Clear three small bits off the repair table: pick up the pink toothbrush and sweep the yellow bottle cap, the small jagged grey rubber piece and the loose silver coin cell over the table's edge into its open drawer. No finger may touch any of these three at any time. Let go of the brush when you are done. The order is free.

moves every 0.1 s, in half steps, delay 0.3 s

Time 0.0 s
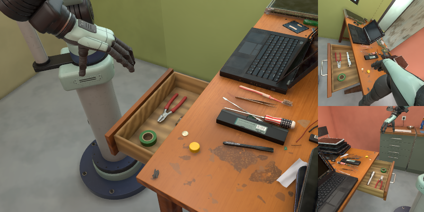C544 R457601392500600500598500520096t515488623i521606624m504606625r487607622l472604602e414526474

hold
Rm500498500
Ri498500500m500481499r500489501l500498501
Ri496500500m500456485r500458494l502476507
Ri495500500m502445462r502436467l506446496
Rm502458456r503449447l507439468
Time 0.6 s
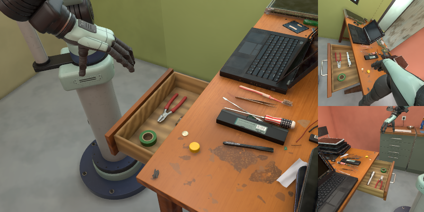C544 R457601392500600500598500520096t515488623i521606624m504605625r487606622l472604602e414526474

Ri498500500m502482468r502476456l504462454
Rl502488463
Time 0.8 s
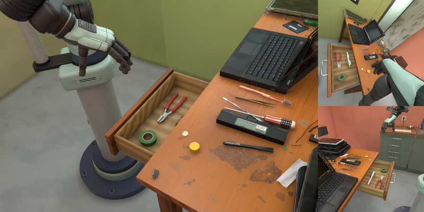C544 R457601392500600500598500520086t515488623i518605624m504573618r487578620l473590608e414526474

Rm500499494l500500483
Rt500501500i500499500m500500496r500501495l501500494
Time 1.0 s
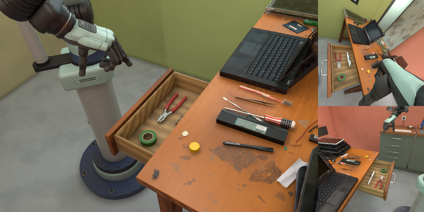C544 R457601392500600500598500520072t515488623i516604624m506545585r490540581l478542587e414526474

R510506506500508500500t500505501i500496501
R526512515500518500500t500506501i500495501
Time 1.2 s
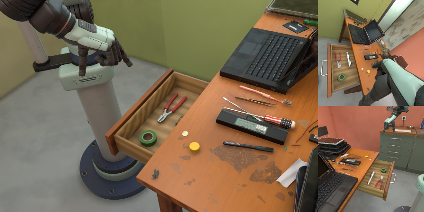C544 R457601392500600500598500520072t515488623i516605624m506544578r490539571l478539563e414526474

R544522525500530500500t500509501i500491501
R558528532500540500500
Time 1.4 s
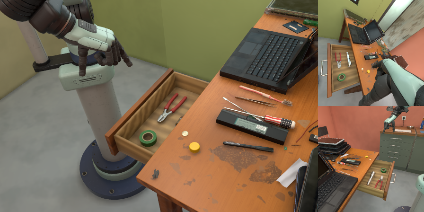C544 R457601392500600500598500520070t515489623i516604624m506544575r490540568l479539560e414526474

R565532537500546500500t500506500i500494500
R568532539500550500500t499505500i499495500
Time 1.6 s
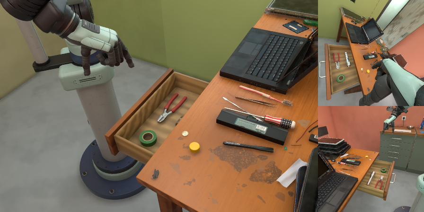C544 R460602394500600500599500514064t515493624i516601625m506544575r490540566l479539559e415525475

R570532538500550500500t500505500i500495500
R570534538498550500500t500505500i500494500
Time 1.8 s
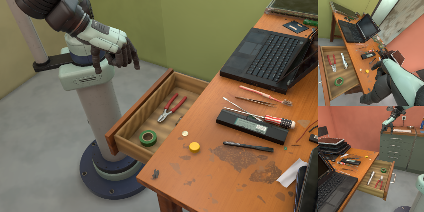C544 R465605397500600500600500501056t515498624i516595625m506544575r490540566l479539559e415524479

R570534538498550500500t500505500i500495500
R570534540498550498500t500505500i500495500
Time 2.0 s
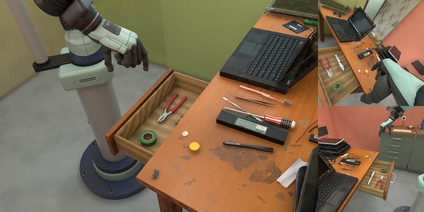C544 R471608400500600501599500487052t515501624i515592625m506544575r490540566l479539559e415523483

R570534540498550498500t500505500i500495500
R570532540500550500500t500505500i500495500
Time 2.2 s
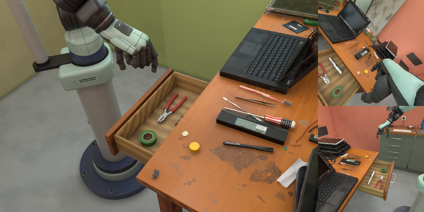C544 R477611403499600501596501472047t515504624i515588625m506544575r490540566l479539559e415522487

R570532538500550500500t500504500i500495500
R570532538500550500500t500504500i500495500
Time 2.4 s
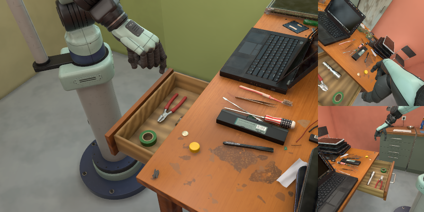C544 R483614406500600500591500458043t515507624i515585625m506544575r490540566l479539559e416522490

R572534540498548498500t500504500i500495500
R572534540498548498500i500495500
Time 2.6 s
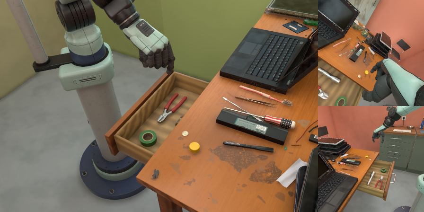C544 R488617410499600501583501445038t515510624i515582625m506544575r490540566l479539559e416522492

R574534539500548498500t500504500i500495500
R574534539500550500500t500504500i500495500
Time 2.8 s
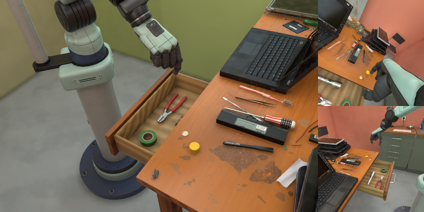C544 R494619413499600501574501433034t515512624i515579625m506544575r490540566l479539559e418522493

R578536540500550500500t500504500i499495500
R583538543500550500500t500504500i499495500
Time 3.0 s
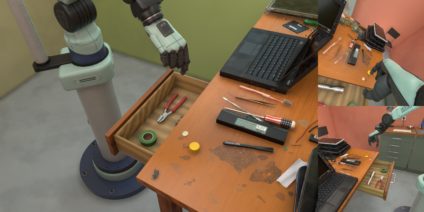C544 R501622417500600500564501424031t515514624i515576625m506544575r490540566l479539559e421522494

R586540547500550500500t500504500i500495500
R586542547500552500500t500504500i500495500
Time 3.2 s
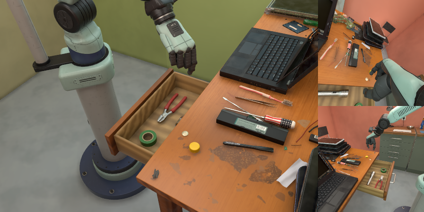C544 R507626420500600501553501415027t515516624i516573625m506544575r490540566l479539559e427523494

R588542549500552500500t500504500i500495500e601540521
R588542547502550500500t500505500i500495500e600546519
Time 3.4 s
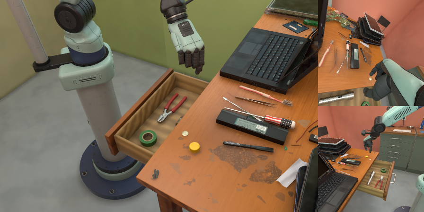C544 R514629424500600501540501408023t515519624i515570625m506544574r490540566l479539559e434524496

R588542549502550500500t500505500i500494500e600552519
R588544549502550500500t500505500i501494500
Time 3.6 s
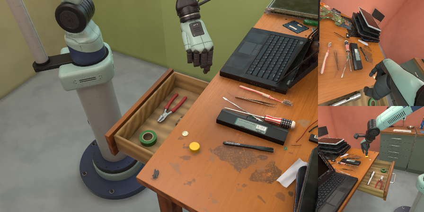C544 R521632428500600502525502403020t515521624i515568626m506544574r490540566l479539559e443527498

R588544549502550500500t500505500i501494500
R586544547502550500500t500505500i501494500
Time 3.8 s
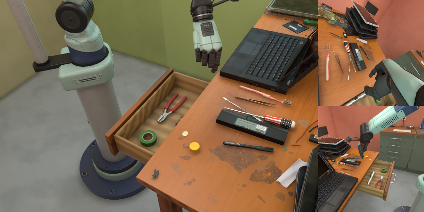C544 R529636432500600502511502401015t515524624i515565626m506544575r490540566l479539559e452531500

R581544544502548500500t500505500i500496500
R575546537502548500500t500505500
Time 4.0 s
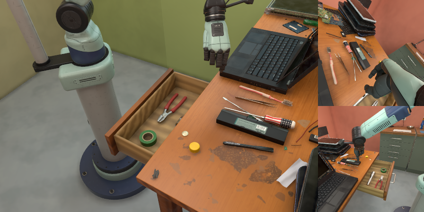C544 R537640436501600502496502400011t515526624i516561626m506544575r490540566l479539559e461536502

R565546527502544500500t500505500
R554548515502540500500t500505500
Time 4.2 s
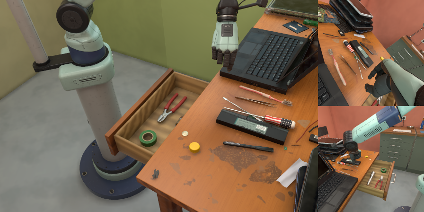C544 R544643440501600503481503402006t515529624i516557626m506544575r490540566l479539559e469542503

R544550503502536500500t500501499i500498499
R533554493502534500500t500505498i501494498m500500499r500500499l500500499
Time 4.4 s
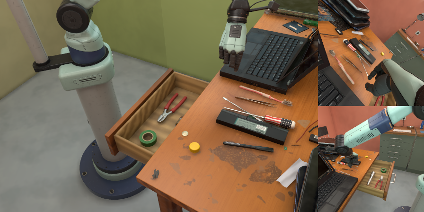C544 R551647443502600503467503406002t515532624i516556626m506544575r490540566l479539559e477549504

R524548489502528500500t500502500i500501500r500499500l500501500
R516536488502522500500i500502501r500499500
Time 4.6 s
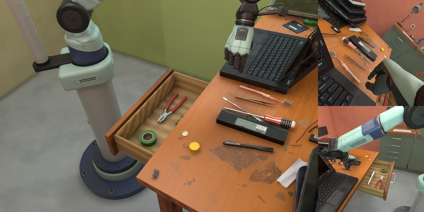C544 R555651445502600503456504410000t515535625i516556626m506544575r490540566l479539559e483556504

R511522494r500500501l500500501
R505510497502506500500m500500501r500501500
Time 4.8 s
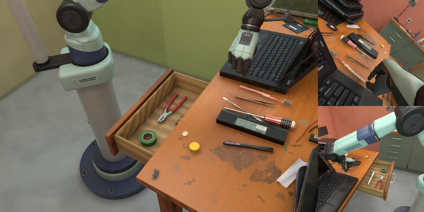C544 R558656444502600503447504415000t516537623i517553624m506544574r490540566l479539559e488562503

hold
hold
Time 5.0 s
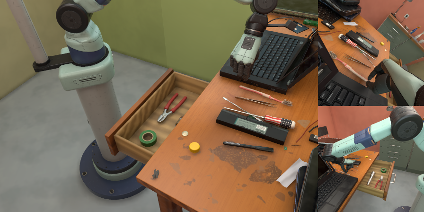C544 R559659443503600504442505419000t515537624i516556626m506544574r490540566l479540559e491567501

hold
R500502498498500500500
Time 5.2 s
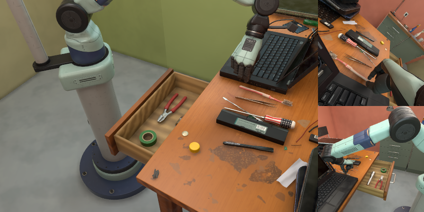C544 R560660443503600504441505420000t515537624i516556626m506544574r490540566l478539560e492569500

R501506496
R501510494496500501500
R502510491497500503500
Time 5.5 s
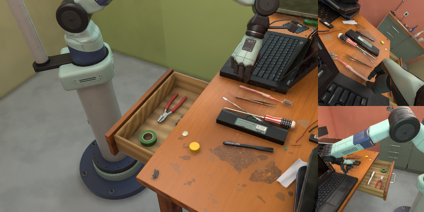C544 R560660443503600504441505420000t515537624i516556626m506544575r490541566l478539560e492569500

R500510492
R500510492497500503500
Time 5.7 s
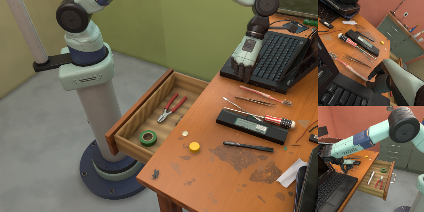C544 R560660442503600504441504420000t515537624i516556626m506544575r490541566l478539560e492569500

R500510492
R501510494497500503500
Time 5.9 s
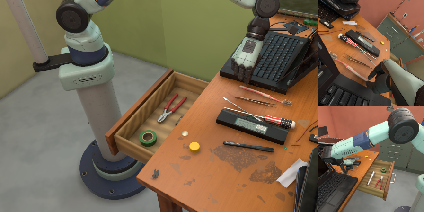C544 R560661442502600502441503420000t515537624i516556626m506544575r490541566l478539560e493570500

R501510494
R501510496
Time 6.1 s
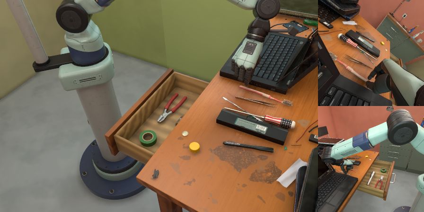C544 R560662441501600502441502420000t515537624i516556626m506544575r490541566l478539560e493571500

R502512498
R500512498
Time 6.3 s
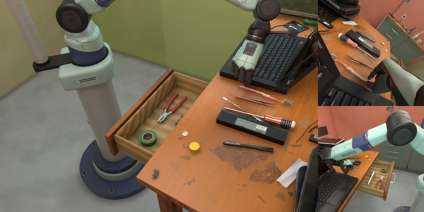C544 R560663440500600501441501420000t515537624i516556626m506544575r490541566l478539560e494572500

R500514500
R500514500
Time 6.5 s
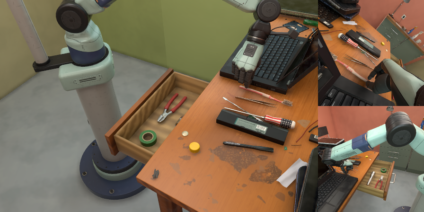C544 R560664440500600500441500420000t515537624i516556626m506544575r490541566l478539560e494573500

R500514500
R500512500
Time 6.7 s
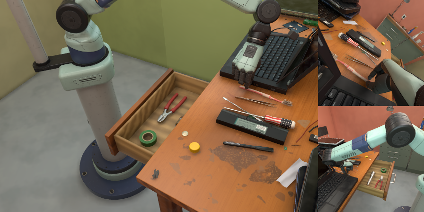C544 R560665440500600500441500420000t515537624i516556626m506544575r490541566l478539560e495574499

R500514500
R500500500
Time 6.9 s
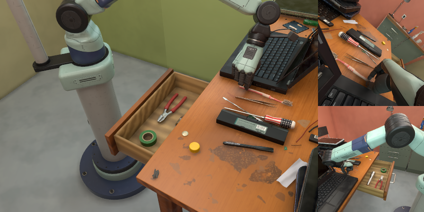C544 R560666440500600500441500420000t515537624i516556626m506544575r490541566l478539560e495574499

R500498502
Ri499501500
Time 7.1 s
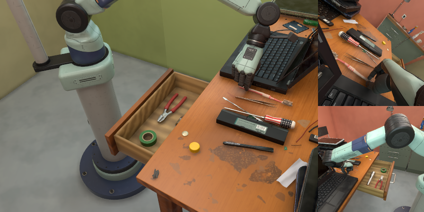C544 R560666440500600500440500420000t515537624i516556626m506544575r490541566l478539560e495575499

hold
hold
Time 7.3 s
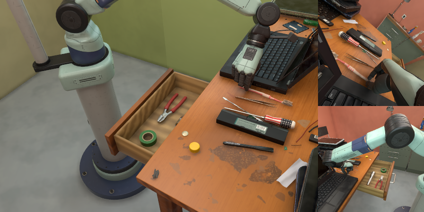C544 R560666440500600500440500420000t515537624i516556626m506544575r490541566l478539560e495575499

hold
R498504498500498500500
R493506497500496500500
R483506496500490500500
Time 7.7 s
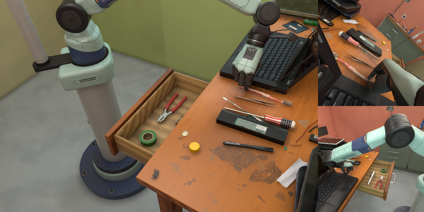C544 R560666440500600500441500420000t515537624i516556626m506544575r490541566l478539560e495575499

R473504498500486500500
R457504501500484500500t499501500
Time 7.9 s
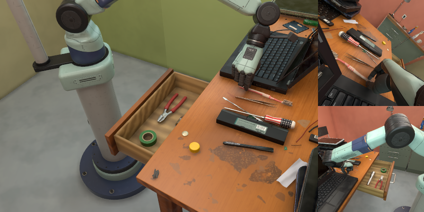C544 R560666440500600500441500419000t515537624i516556626m506544575r490541566l478539560e495575499

R450502505500482500500
R442502508500482500500t498502499i500499499
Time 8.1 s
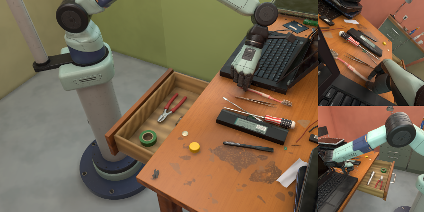C544 R558667439500600500443500418000t516537625i516557626m506544575r490541566l478539560e494573500

R441502511500482500500t499503499
R447502511500486500500
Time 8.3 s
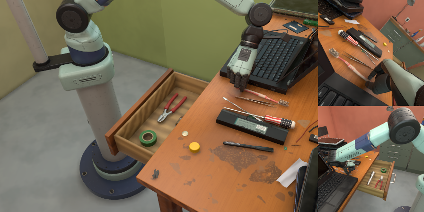C544 R555667439500600500448500415000t516536625i516557626m506544575r490541566l478539560e493570501

R457502511498490500500
R473500508498494500500t501507498i501494498m500500498r500500499l500500499
